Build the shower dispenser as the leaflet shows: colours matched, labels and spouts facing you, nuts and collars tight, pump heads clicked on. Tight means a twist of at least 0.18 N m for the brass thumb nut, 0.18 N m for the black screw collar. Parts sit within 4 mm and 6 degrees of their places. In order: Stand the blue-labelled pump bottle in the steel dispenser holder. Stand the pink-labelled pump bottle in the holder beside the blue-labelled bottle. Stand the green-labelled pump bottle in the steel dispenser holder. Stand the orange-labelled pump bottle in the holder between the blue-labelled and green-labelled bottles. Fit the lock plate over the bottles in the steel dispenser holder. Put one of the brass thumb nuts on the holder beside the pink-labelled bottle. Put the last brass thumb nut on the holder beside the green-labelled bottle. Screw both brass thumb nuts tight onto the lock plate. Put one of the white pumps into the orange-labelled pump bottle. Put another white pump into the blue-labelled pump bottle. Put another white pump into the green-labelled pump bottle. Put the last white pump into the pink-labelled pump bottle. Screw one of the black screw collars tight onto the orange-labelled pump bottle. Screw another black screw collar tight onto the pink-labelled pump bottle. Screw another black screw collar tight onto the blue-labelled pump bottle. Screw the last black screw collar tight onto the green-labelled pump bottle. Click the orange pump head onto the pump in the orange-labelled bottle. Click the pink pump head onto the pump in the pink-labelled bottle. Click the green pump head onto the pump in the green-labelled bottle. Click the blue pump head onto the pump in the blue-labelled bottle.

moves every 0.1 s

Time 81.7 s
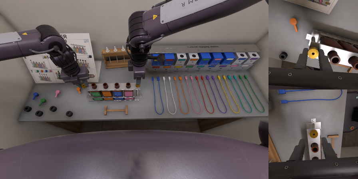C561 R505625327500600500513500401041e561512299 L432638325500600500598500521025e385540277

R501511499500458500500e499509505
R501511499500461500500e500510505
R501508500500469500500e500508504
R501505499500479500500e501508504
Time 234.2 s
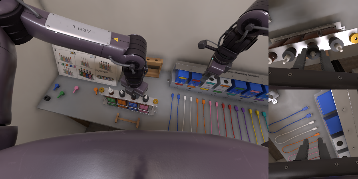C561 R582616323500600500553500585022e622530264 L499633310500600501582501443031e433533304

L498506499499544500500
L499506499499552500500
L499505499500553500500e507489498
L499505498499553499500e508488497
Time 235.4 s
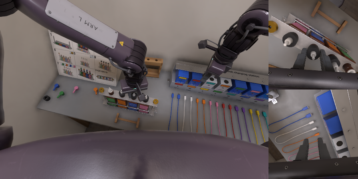C561 R582616323500600500553500585022e622530263 L499634310499600500401499487031e444514298

L501501498500553499500
L500501498500553499500e506495497
L500501497500552499500
L501501497500552499500e502500500
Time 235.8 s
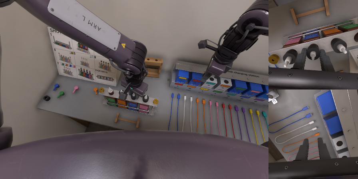C561 R581616323500600500553500585022e622530263 L499635310499600501422499562031e449510296

L501501497500553499500e500502501
L501501497499553499500e500502501
L500501497499552499500e499502502
L500501497499552499500e501501501
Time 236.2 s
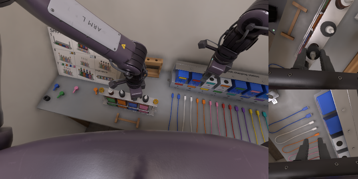C561 R581616323500600500553500585022e622530263 L499635309500600501491499600031e449510295

L500501497499553499500e500502501
L500501497499553500500e501502501
L499501497499552500500e500503502
L499501497499552500500e497505503
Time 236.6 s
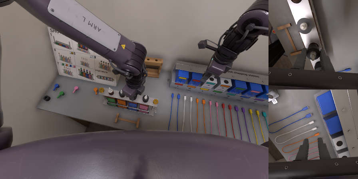C561 R581616323500600500553500585022e622530263 L499635309500600501566499575031e449510295

L499501497499553500500
L499501497499553500500
L499501497499548500500
L499501497500530500500
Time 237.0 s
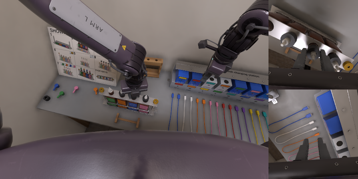C561 R581616323500600500553500585022e622530263 L499635309500600501599500512031e452507293

hold
L500501498499502500500
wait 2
L499499499500500500500
hold
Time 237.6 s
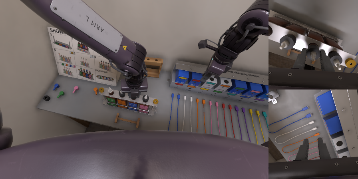C561 R581616323500600500553500585022e621530263 L499635309499600500600501507031e453506293

hold
hold
L499500499500500500510
L499500499500500500507
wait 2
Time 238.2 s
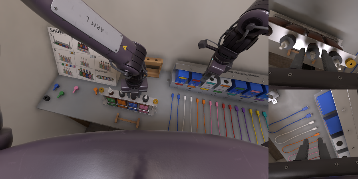C561 R581616323500600500553500585022e621530263 L499635309499600500600501507039e453506293

L499499499500498500500
L500499498500481499500
L500500498500460499500
L499501498500450500500
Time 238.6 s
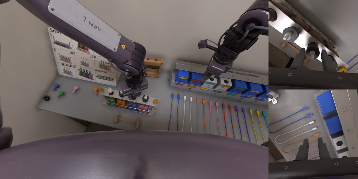C561 R581616323500600500553500585022e621530263 L499635309500600500589500546038e450509295

L499500499500448500500
L499499500501448500500
L499499500501448500500
L499500499500448500500e490514507
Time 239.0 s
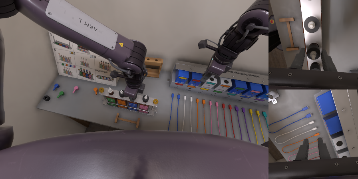C561 R581616323500600500553500585022e622530263 L499635309500600500528500596038e444515298

L499500499500448500500
L499499499500448500500
L499499499500448500500
L499500499500449500500
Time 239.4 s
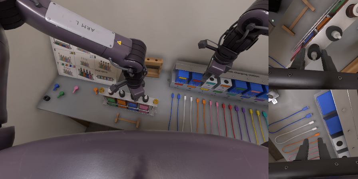C561 R581616323500600500553500585022e622530263 L499635309500600500450500587038e439522301

L499500499501448500500e494513504
L499499499501448500500
L499499498500448500500
L499499499500448500500
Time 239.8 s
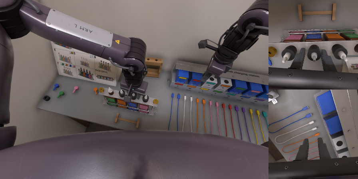C561 R581616323500600500553500585022e622530263 L499635309500600500403500524038e435528303

L499500499500448500500e496514503
L500500499500448500500
L499500499500448500500
L499499499500448500500
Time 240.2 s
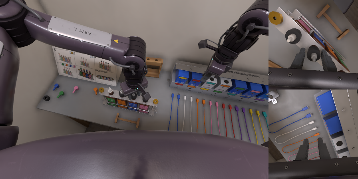C561 R581616323500600500553500585022e622530263 L499635309500600500415500447038e432535304

L499499499500448500500e498509501
L499500499500448500500e503498500
L499499498500448500500
L499499498500448500500e502500500
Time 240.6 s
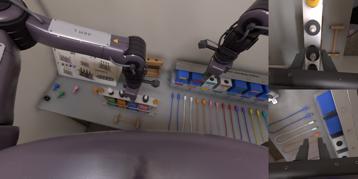C561 R581616323500600500553500585022e622530263 L499635309500600500480500402038e432537304

L499500499500448500500e502499500
L499499500500448500500e501501500
L499499499500449500500e502499500
L499499499500466500500
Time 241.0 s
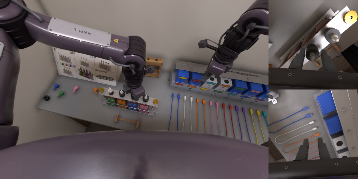C561 R581615323500600500553500585022e622530263 L499635309500600500552500415038e432536304

L499500499500487500500
L499500499
hold
L499499499500501500492
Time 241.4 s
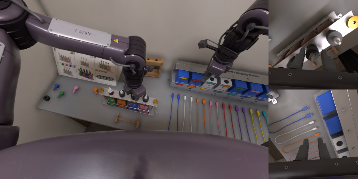C561 R581616323500600500553500585022e622530263 L499635309500600500557500418038e432536304

hold
hold
hold
hold
